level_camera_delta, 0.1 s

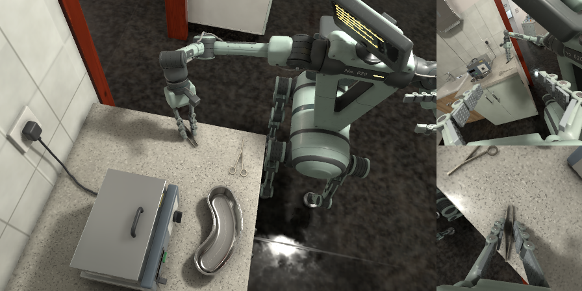R -38 892 561, 18 91 -37, -90 0 -43, 20. L 578 699 524, -97 22 11, 16 23 96, 116. Camera 918, 6 87 50, 100 -7 0

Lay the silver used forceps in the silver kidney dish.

R500493499500500500480
